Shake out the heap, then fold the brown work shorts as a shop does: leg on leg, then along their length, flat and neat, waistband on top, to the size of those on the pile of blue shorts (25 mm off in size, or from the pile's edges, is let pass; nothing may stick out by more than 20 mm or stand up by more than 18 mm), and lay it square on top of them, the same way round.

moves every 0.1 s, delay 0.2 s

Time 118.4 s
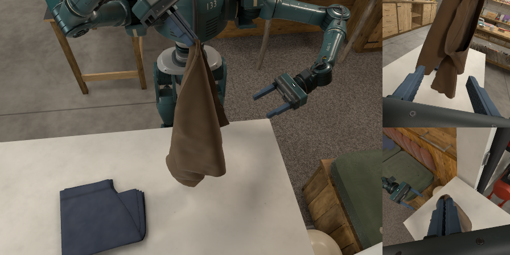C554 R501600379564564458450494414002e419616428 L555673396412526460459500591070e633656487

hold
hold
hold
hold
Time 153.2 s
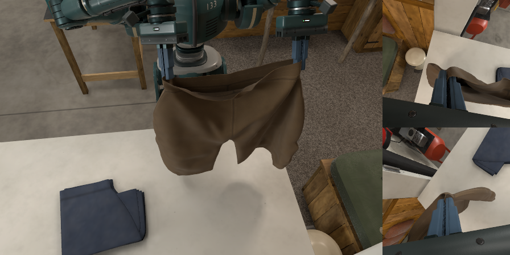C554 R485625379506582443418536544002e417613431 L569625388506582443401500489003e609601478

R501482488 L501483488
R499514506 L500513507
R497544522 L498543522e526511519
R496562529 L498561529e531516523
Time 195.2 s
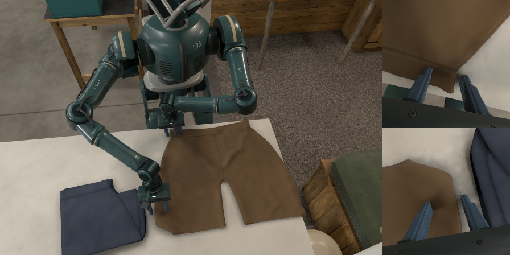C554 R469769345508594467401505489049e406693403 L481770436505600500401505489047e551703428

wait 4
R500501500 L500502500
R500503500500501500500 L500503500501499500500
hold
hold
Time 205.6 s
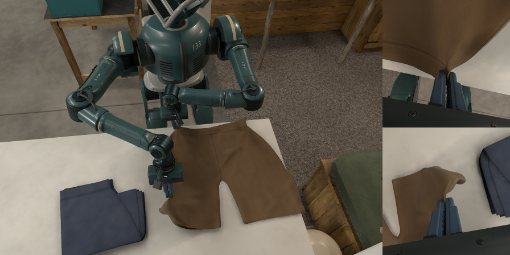C554 R482735348506594467400503491003e412678402 L484756437502600500401502490005e557697428

R523476505500500501500 L505490501500501501500
R523477505500500501500e524485500 L505490501500501502500
R515487504 L504494501
R505496501
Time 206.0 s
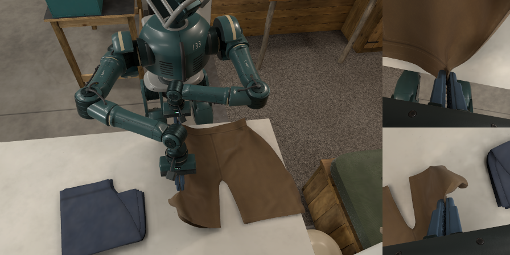C554 R492724350504594467400502492003e421673401 L486752437500600500400500492005e560695429

L499500500
hold
hold
hold
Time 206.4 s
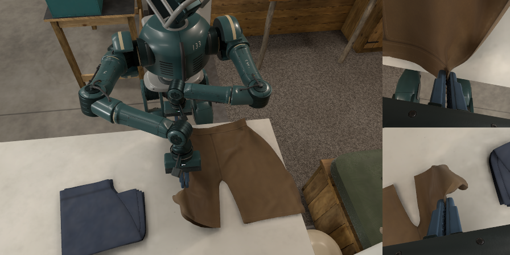C554 R495722350504594467400501492003e424670401 L487751437499600500400499492005e562694429

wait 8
B500502500
B502507503
B504515507
R502500500500500501500 B505522510
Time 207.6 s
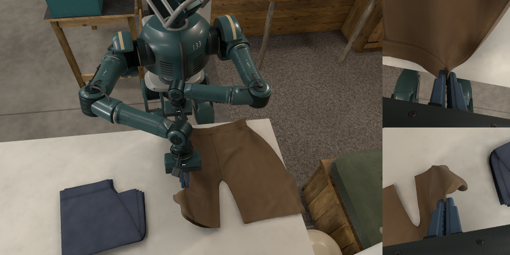C554 R496722350504594467400502492003e426670401 L488751437499600500400499492005e563694430

B506527512
B506529512
B506527511
B505522510
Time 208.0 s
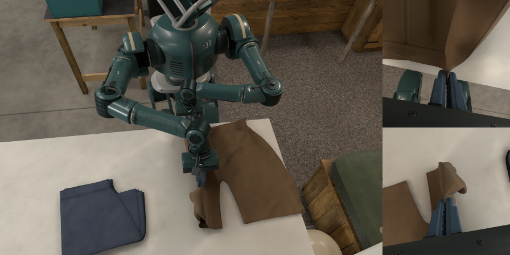C554 R510722351505594467401501489003e437670400 L500751438499600500401499489005e573694432

B504514507
hold
hold
B500500500
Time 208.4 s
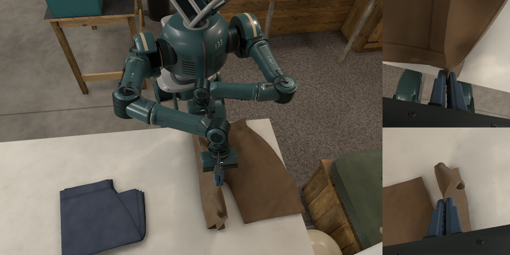C554 R523722352505594467401501486003e450670399 L511751438499600500401499486005e585694435

B500502501
B500504501
B501504502
B502505502
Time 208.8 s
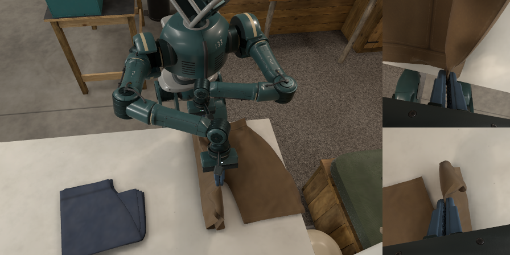C554 R524722352505594467401501486003e451670399 L511751438499600500401499486005e586694435

R500500500 B502506502
B501507503
B501507503
B502507503
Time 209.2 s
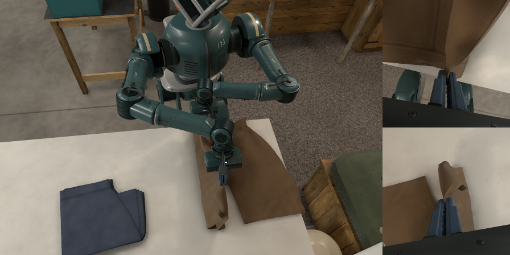C554 R527722352506594467401501485003e453670398 L514751438499600500401499485005e588694435

B502508504
B502509504
B502509504
B502509504
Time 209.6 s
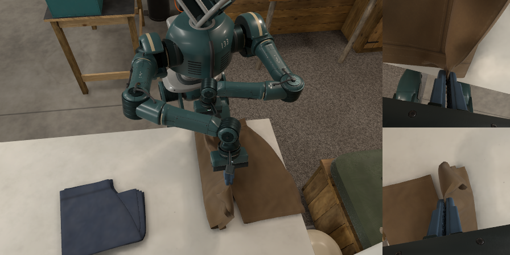C554 R533722353506594467401501484003e459670398 L518751439499600500401499484005e594694437

B502510504
B503510505
B503510505
B503510505
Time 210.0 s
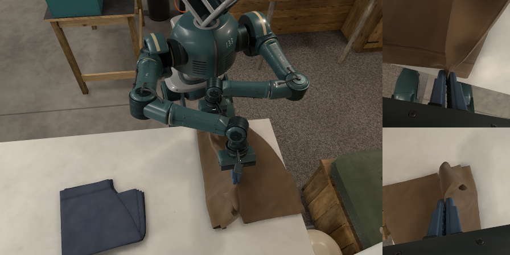C554 R538722354507594467401501483003e463670398 L523751440499600500401499483005e598694438

B502510504
B502511504
B502511504
B503510505
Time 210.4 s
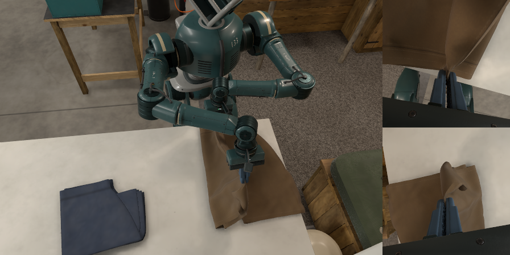C554 R545722355507594467402501482003e470670398 L529751440499600500402499482005e603694440

B503509505
B502509504
B501508503
B502508503
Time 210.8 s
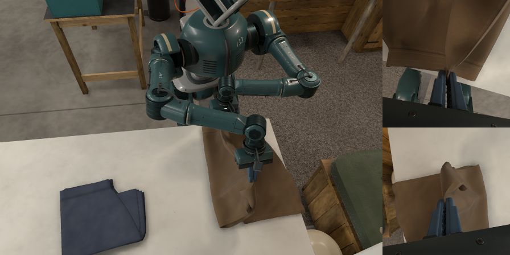C554 R552722355507594467402501480003e476670397 L534751441499600500402499480005e609694442

B502507503
B502507503
B501506503
B501506503
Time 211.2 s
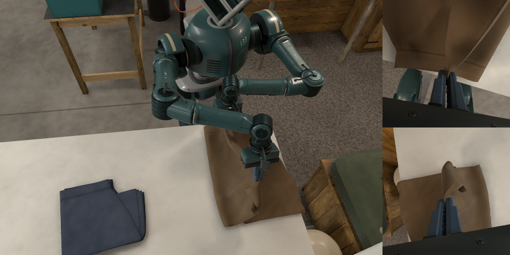C554 R557722356508594467402501479003e480670398 L538751441499600500402499479005e613694443

B501505502
B501504501
B501502501
B501501501
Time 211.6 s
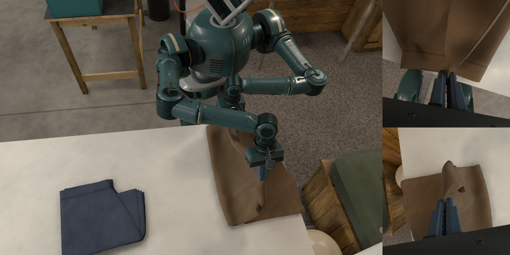C554 R560722357508594467402501479003e484670398 L541751442499600500402499479005e616694444

hold
hold
hold
hold
hold
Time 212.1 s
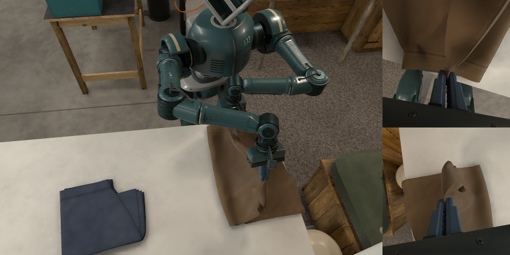C554 R561722357508594467402501478003e485670398 L542751442499600500402499478005e617694444

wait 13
R499500500
R496500499500501500500 L498500500500501500500 B500500503
R493500498 L497500499 B500500507
R490500498500502500500 L496500499500502500500 B500500510
R486500498500503500500 L494500499500503500500 B500500513
R483499497500503500500 L492500499500503500500 B500500516
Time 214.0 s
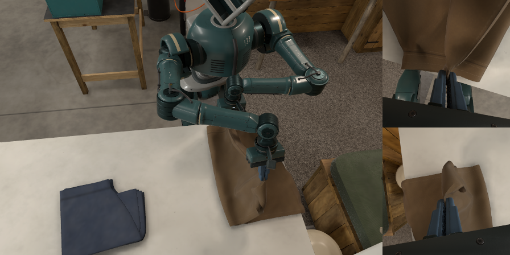C554 R561722357508594467402501478003e484670397 L542751442499600500402499478005e617694445

R481499496500503500500 L492500499500503500500 B500500518
R479500495500504500500 L491500498500504500500 B500500520
R478500495500505500500 L491500498500504501500 B500500521
R478500496500504500500 L490500498500504501500 B500500522
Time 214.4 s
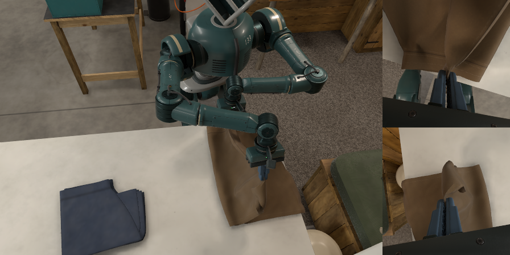C554 R561722357508594467402501478003e484670395 L541751442499600500402500479005e616694448

R479500496500504500500 L490500498500504500500 B500500521
R479500495500504500500 L491500499500504500500 B500500520
R480500496500504501500 L492500499500504500500 B500500519
R482500497500504501500 L492500499500503500500 B500500518
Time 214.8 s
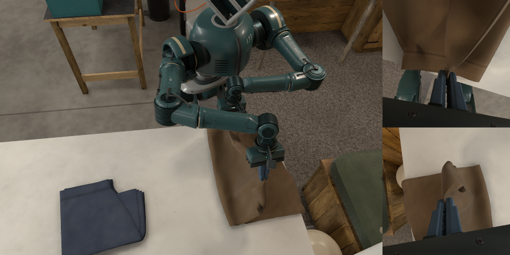C554 R561722357508594467402501479003e483670392 L541751442499600501402499479005e616695452

R484500497500503500500 L493500499500502500500 B500500515
R487500497500502500500 L495500499499502500500 B500500512
R491500498500502500500 L496500499500502500500 B500500509
R495500499 B500500506
